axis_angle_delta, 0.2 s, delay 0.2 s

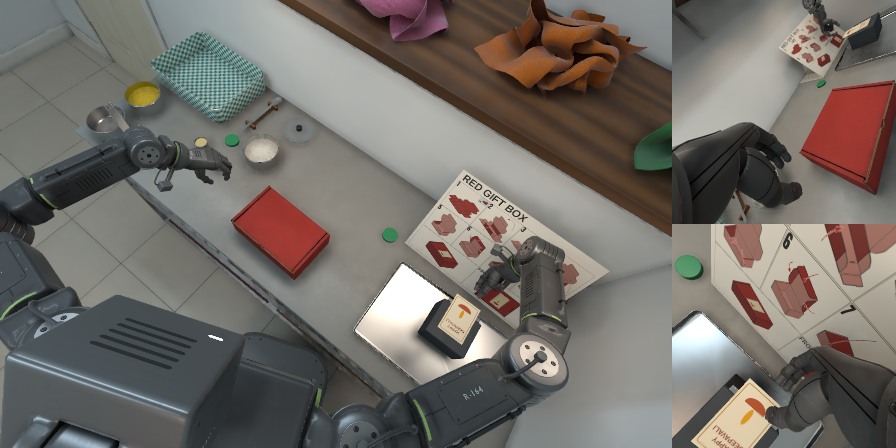R 459 -507 127, -69 26 -68, 64 -22 -73, 27, tips 13 19 105, 20 59 106, 5 59 105, -9 34 55, -18 33 50. L 512 251 212, 6 -7 -100, -63 77 -9, 26, tips 12 -20 105, 17 -59 106, 4 -59 105, -10 -59 102, -23 -61 92. Base. Camera 146 -116 967, 41 4 -91, 28 -96 8

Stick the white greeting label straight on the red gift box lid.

right position: 0.2 -0.4 -1.1; rotation: -0.02 0.94 -0.35 3.1; thumb: 0.0 0.0 0.0; index: 0.0 0.0 0.0; middle: 0.0 0.0 0.0; ring: 0.0 0.0 0.0; little: 0.0 0.0 0.0
left position: 0.0 0.1 -0.1; rotation: -0.89 0.39 -0.24 0.1; gripper: 2.7; thumb: 0.0 0.0 0.0; index: 0.0 0.0 0.0; middle: 0.0 0.0 0.0; ring: 0.0 0.0 0.0; little: 0.0 0.0 0.0
base: 0.0 0.0 0.0
